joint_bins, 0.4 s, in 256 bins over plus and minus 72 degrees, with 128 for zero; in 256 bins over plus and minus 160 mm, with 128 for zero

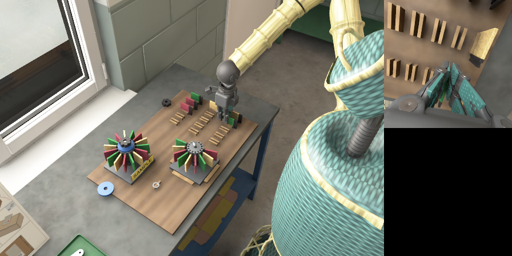R joints 143 40 30 132 -70 -53 63, 543 -210 47, 0 0 -100, 2 -100 0, 5. Torso joints 447. Camera 59 681 1046, 40 -56 -73, -81 -59 0

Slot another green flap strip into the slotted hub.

129 128 128 128 130 127 127 0 128
